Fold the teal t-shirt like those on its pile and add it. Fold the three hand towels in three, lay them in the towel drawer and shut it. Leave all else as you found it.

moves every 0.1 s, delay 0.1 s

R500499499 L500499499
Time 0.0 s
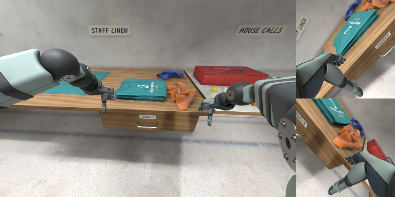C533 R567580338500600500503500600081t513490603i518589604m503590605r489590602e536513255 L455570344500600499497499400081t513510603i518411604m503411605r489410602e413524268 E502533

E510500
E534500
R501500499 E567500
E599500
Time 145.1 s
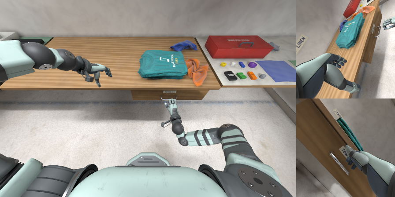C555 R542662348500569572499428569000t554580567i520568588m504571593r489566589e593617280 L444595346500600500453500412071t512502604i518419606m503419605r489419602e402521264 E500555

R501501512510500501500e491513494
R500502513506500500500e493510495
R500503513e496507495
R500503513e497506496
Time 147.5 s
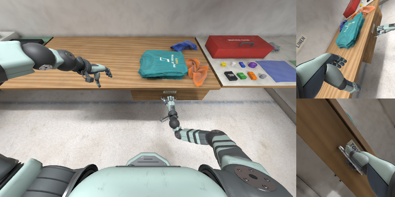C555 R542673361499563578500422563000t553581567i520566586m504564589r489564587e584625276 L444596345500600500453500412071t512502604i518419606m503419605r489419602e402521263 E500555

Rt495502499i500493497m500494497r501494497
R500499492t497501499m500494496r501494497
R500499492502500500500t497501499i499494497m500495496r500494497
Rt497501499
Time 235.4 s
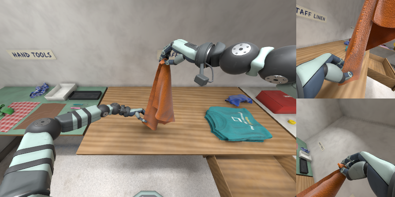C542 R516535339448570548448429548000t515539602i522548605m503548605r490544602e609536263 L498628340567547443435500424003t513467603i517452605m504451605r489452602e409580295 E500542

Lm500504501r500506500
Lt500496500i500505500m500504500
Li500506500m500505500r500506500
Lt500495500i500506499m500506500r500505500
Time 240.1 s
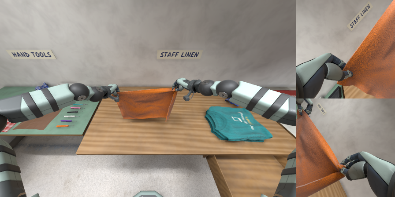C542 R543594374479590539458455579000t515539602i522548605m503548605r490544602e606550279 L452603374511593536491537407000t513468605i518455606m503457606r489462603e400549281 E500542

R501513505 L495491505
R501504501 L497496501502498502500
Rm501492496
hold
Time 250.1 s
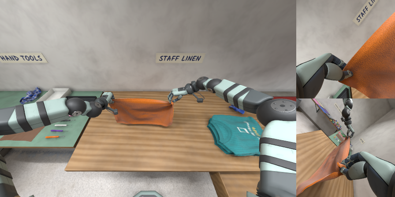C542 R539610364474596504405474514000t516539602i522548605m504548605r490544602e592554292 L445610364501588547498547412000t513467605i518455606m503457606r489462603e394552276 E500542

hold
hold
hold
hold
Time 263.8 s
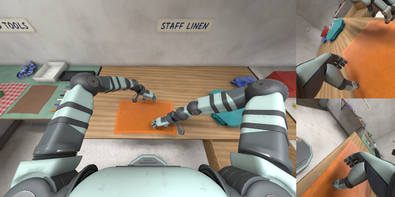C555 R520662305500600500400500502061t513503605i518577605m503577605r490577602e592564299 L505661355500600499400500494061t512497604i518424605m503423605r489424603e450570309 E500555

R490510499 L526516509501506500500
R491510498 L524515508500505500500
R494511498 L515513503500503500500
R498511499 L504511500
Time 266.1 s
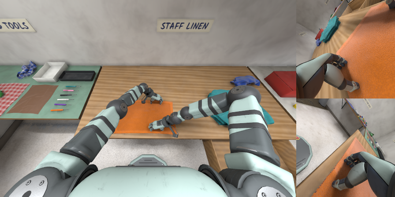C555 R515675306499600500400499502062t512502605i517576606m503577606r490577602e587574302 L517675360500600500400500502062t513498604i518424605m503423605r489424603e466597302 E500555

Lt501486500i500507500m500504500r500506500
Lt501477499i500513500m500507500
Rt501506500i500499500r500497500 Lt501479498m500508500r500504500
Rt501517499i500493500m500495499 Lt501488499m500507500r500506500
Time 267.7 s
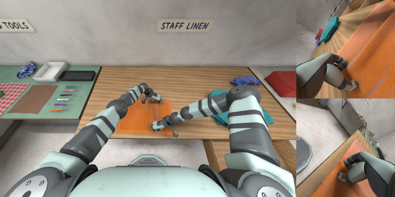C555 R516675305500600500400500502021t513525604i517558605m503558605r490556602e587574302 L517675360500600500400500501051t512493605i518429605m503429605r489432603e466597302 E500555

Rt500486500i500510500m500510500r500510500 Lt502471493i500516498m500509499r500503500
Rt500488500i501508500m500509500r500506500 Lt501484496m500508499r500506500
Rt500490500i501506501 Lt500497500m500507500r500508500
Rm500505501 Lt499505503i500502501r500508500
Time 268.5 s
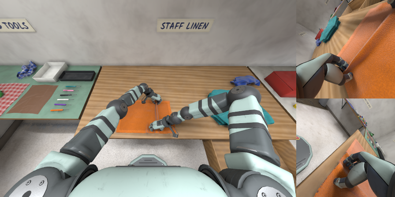C555 R515674305500600500400500502047t512510604i518569605m503570605r490566602e587574302 L517675360500600500400500502017t513472603i518445604m503441604r489443603e466597302 E500555

Rt502528493i499484498m500491499r500498500 Lt499515502i500489501r500492500
Rt501515496i500489498m500492499r500495500 Lt499512501i500491501m500493501
Rt500503500i500494499m500494500r500492500 Lt500510500i500493500m500495501
Rt499495503i500498500r500492500 Lt500508500i500495500m500496501
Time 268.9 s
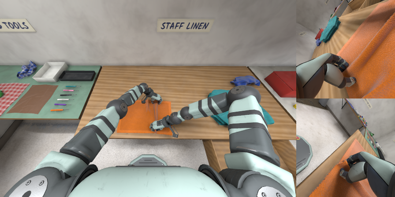C555 R516675305500600500400500502009t514536599i517556604m503560604r490562602e587574302 L517675360500600500400500501039t512486605i518434605m503434605r489434603e466597302 E500555

Rt499493503i500500501 Lt500501500i500501500m500500501r500502500
Rt499492503i500502501m500501501r500499500 Lt500495500i500502500r500504500
Rt499488502i500506501m500503501r500505500 Lt501484498i500507499m500503499
Rt500486502i500508501m500505501r500508500 Lt502474494i500513498m500506498
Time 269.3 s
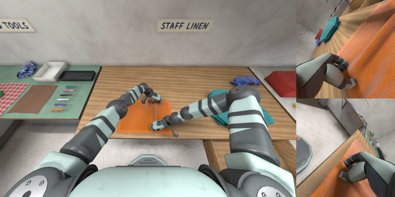C555 R516675305500600500400500502016t513529603i517555604m503559604r490556602e587574302 L517675360500600500400500501041t512488604i517434605m503434605r489437603e466597302 E500555

Rt500487501i501508501m500505501 Lt503472492i500515497m500508498r500502499
Rt500489501i501507501m500505501 Lt501485496i500510498m500507499r500504499
Rt500491501i501506501m500504501 Lt500499501i500504500m500504501r500506500
Rt500493501i500505501m500504501 Lt499506503i500500501r500506500
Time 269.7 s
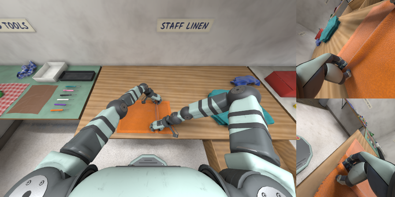C555 R515675305500600500400500502034t513516604i518562605m503563605r490564602e587574302 L517676359500600500400500501006t515463599i518446603m503442603r489441602e466597302 E500555

Rt500500501i500500501m500500501r500498500 Lt499507503
Rt500506500i500498500m500499500r500495500 Lt499508503i500498501m500500501r500501500
Rt501515497i500493498m500496499r500494500 Lt499511503i500495501m500498501r500496500
Rt502522494i499488497m500494498 Lt499513502i500493501m500497501r500494500
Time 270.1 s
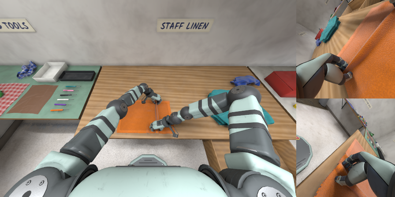C555 R515674305500600500400500502035t512516605i518563606m503563605r490561602e587574302 L517675360500600500400500502013t513470603i518446604m503442604r489445602e466597302 E500555

Rt501517496i499491498r500497500 Lt499512502i500493501m500496501
Rt500506499i500496500m500497500r500497500 Lt500511501i500494501r500497500
Rt500497502i500500501r500497500 Lt500509501i500495501m500496501
Rt500494502m500499501r500497500 Lt500508501
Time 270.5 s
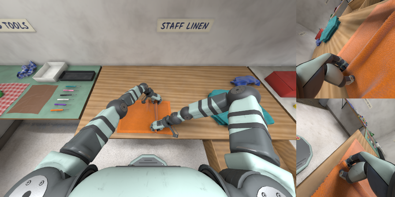C555 R516675305500600500400500502011t513533601i517554604m503558604r490556602e587574302 L517675360500600500400500501028t513481604i517440605m503440605r489439602e466597302 E500555

Ri500501501r500497500 Lt500501501i500499501m500500501r500502500
Rt499495502i500502501r500499500 Lt500496500i500501500r500504500
Rt499493502i500503501m500501501r500503500 Lt501486497i500506499m500503499r500505500
Rt499492502i500504501r500505500 Lt502477494i500512497m500506498r500504500
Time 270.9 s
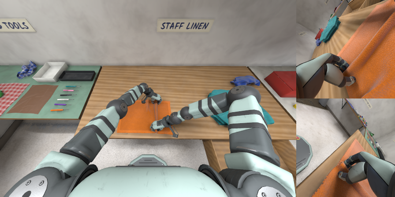C555 R516675305500600500400500502016t513527603i517554605m503557605r490554602e587574302 L517675360500600500400500501030t512482605i517440605m503439605r489442602e466597302 E500555

Rt500496501i501502501m500500501r500502500 Lt502475492i500514497m500508498r500503500
Rm500498501 Lt502480492i500512496m500507498r500503500
Rt500501500i500500501m500499500r500497500 Lt502487494i500510497m500506499r500504500
Ri500498500m500496500 Lt502487494i499511497m500506499
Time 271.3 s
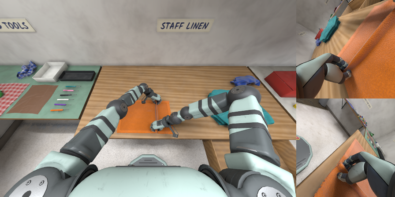C555 R515674305500600500400500502019t513524604i518555605m503557605r490556602e587574302 L517676359500600500400500501003t514463600i518449603m503446603r489446602e466597302 E500555

Rt501509498i500495499m500497499r500494500 Li499510497r500503500
Rt502518494i500490497m500495498 Lt501489496r500502500
Rt503525490i499486495m500493497 Li500510497m500505499r500502500
Rt502521490i499487495m500493498r500498500 Lt501488495r500502500
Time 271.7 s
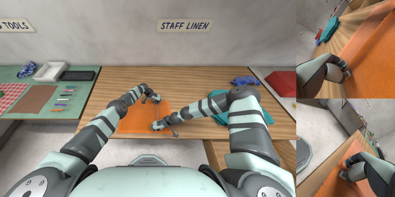C555 R516675305500600500400500502006t513534602i518550604m503553604r490551603e587574302 L517675359500600500400500502002t514463601i517449604m503448604r489450602e466597302 E500555

Rr500498500 Lt502485493i500512496m501506498
Rt503518491i500486495 Lt502483492i500514495m501507498r500502500
Rt503519491m501494498r500498500 Lt502482491
Rm501493498 Li499515495m500508498
Ri499485494r500498500 Lm500508497r500501500
R500502499t502520490i498484494 Lt501481490i498515494r500501500
Rm500493497r500498499 Li499516494m500508497r500501500
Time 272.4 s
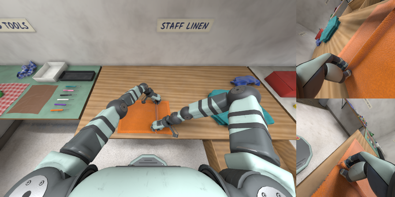C555 R515675305500600500400500502003t514536602i518551605m504551604r490548603e587574302 L517675360500600500400500502001t514464602i518450605m504449605r489453602e466597302 E500555

hold
Rm500493497 Lt502480490r500501500
Rr500499500
R500500499 L498500497m501508497r500501500
R500497499 L498497497e499496501
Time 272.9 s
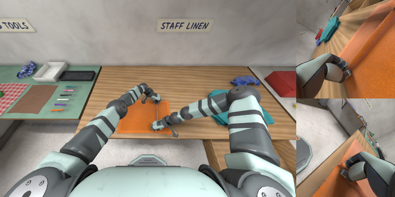C555 R515675305500600500400500501002t512536602i516551605m503551604r490546602e587574302 L517675360500600500400500501001t515464602i519450605m503450605r489454602e466597302 E500555

R500493500i501483493 L498494497t501479489i498516493r500501500e495490504
R499491500 L498490497e493487505
R498490498 L498488497i498517493e494487505
R499490498 L498488497
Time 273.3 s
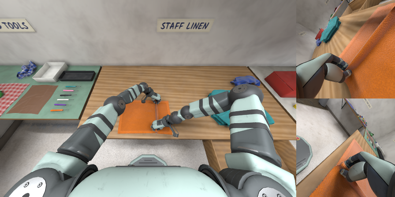C555 R515672305500600500400500502002t513536602i517551605m503551604r490546602e587572301 L516673359500600500400500501001t514464602i517450605m504450605r489455602e464593304 E500555

R499488499 L497487497
R498482500m500492497 L497482498
R496478500 L496477498
R496477500t503521490 L496475498m500508497
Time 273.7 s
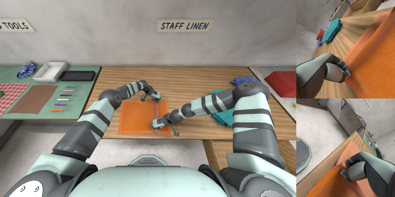C555 R515666305500600500400500502002t513536602i517551605m503550605r490546602e588568301 L516667359500600500400500501001t514464602i516450605m504451605r489455602e462585306 E500555

R496476499 L496476499
R496476499r500499500 L496476499r500501500
R497476500t503521489i500482493e502484496 L496476499t503478489
R497477500e504487495 L496476499m500508496
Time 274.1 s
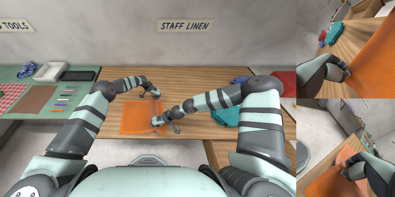C555 R514656305500600500400500502002t513536602i517551605m503550605r490545602e589560300 L514657359500600500400500501001t513464602i515450605m504451605r489456602e459574308 E500555

R497477500 L496476499
R497476500t503522489m501491497r500499500 L496476499
R496476500 L496476499
R496477500m501491496 L496476499
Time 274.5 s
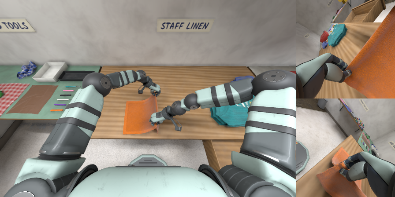C555 R512645306500600500400500502002t514536602i519551606m503550605r490545602e590551297 L513646360500600500400500501001t513463602i515449605m503451605r489456602e456563308 E500555

R497477500i497481492r500499500 L497476499
R499476499 L499476499
R501476499m500491496 L501475499
R502476499 L502476499
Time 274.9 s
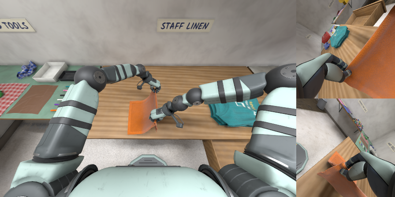C555 R512636306500600500400500502001t513536602i513550605m504550605r490544602e591546294 L513637360500600500400500501001t513463602i515449605m503451605r489456602e455557307 E500555

R502476499 L502476499
R502476499 L502476499
R502476499 L501475498
R502476499 L501476498
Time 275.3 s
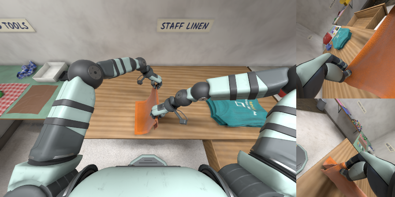C555 R513626306500600500400500502001t512536602i513550605m503550605r490544602e593539289 L514627360500600500400500501001t513463602i515449605m503451605r489456602e454551306 E500555

R502477499 L501476498
R502477499e505492490 L502476498
R501476499e505493490 L502476499
R501476499 L502475499
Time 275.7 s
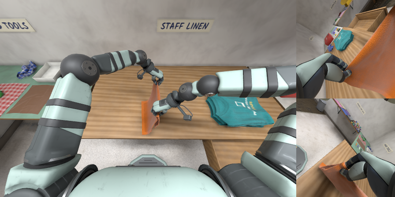C555 R514614306500600500400500502001t512536602i513550605m503550605r490544602e596533283 L515615360500600500400500501001t513463602i515449605m503451605r489456602e454545304 E500555

R502476499 L501476498
R502476499 L501476498
R501480499 L501480499
R500489499 L501488499
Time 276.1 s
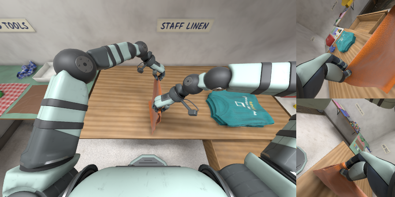C555 R515605306500600500400500502001t512536602i513550605m503550605r490544602e598530279 L516606360500600500400500501001t513463602i515449605m503451605r489456602e454541302 E500555

hold
R499499500
hold
hold
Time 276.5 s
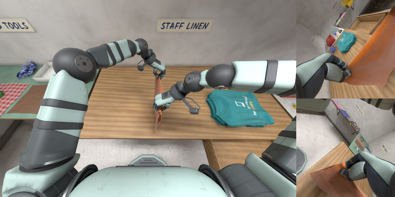C555 R516604307500600500400500502001t512536602i513550605m503550605r490544602e598529277 L516605360500600500400500501001t513463602i515449605m503451605r489456602e454541302 E500555

hold
R497500497 L498499497
hold
hold
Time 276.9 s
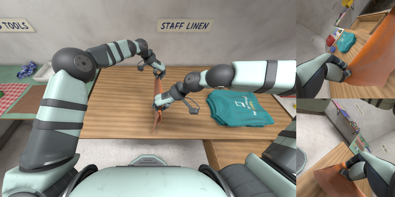C555 R515604306500600500400500502001t512536602i513550605m503550605r490544602e598529277 L516605360500600500400500501001t513463602i515449605m503451605r489456602e454540302 E500555

L498499499
hold
hold
hold
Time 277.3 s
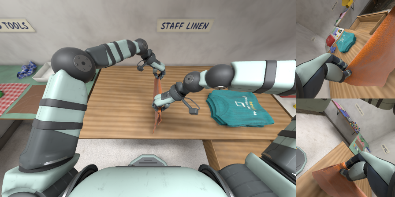C555 R515604306500600500400500502001t512536602i513550605m503550605r490544602e598529278 L516605360500600500400500501001t513463602i515449605m503451605r489456602e454540302 E500555

hold
hold
hold
hold
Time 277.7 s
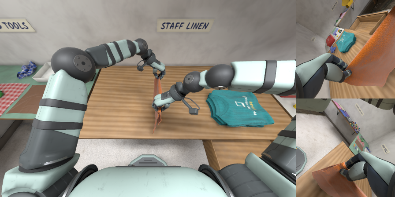C555 R515604306500600500400500502001t512536602i513550605m503550605r490544602e598529278 L516605360500600500400500501001t513463602i515449605m503451605r489456602e454540302 E500555

hold
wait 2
R495503499 L496502498
R492506499 L492506498
R490507499 L489508499
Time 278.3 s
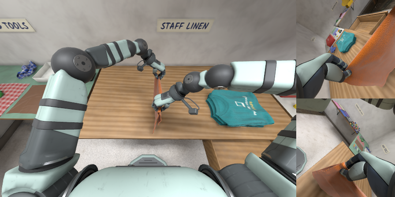C555 R514604306500600500400500502001t512536602i513550605m503550605r490544602e597529278 L515605360500600500400500501001t513463602i515449605m503451605r489456602e454540302 E500555

R489507498 L489508499
R489508498 L489507498
R489509498 L488508498
R488508499 L488508498
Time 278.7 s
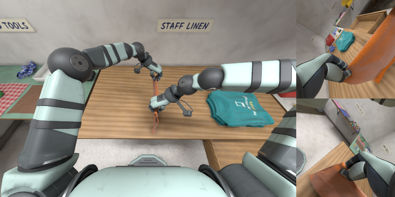C555 R510608306500600500400500502001t512536602i513550605m503550605r490544602e594530282 L511609360500600500400500501001t513463602i515449605m503451605r489456602e451540302 E500555

R487508499 L488508499
R487508499 L488508499
R488509498 L487509498
R487510498 L486510498
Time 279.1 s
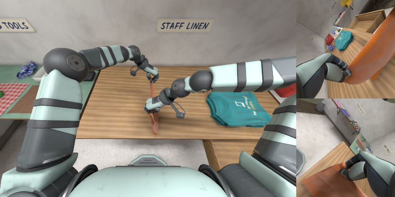C555 R505612306500600500400500502001t512536602i513550605m503550605r490544602e589530286 L506613360500600500400500501001t513463602i515449605m503451605r489456602e448541303 E500555

R486511498 L486511498
R486513498 L486513498
R486513499 L485513498
R486513499 L486513499
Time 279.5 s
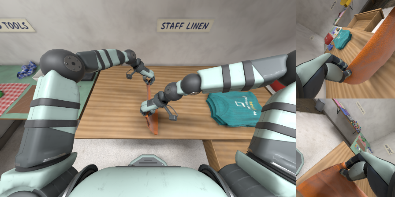C555 R500617306500600500400500502001t512536602i513550605m503550605r490544602e583532291 L501618359500600500400500501001t513463602i515449605m503451605r489456602e445542303 E500555

R486513498 L486513499
R486513498e486512513 L486513498
R486513499 L486512498
R486513499 L486513498
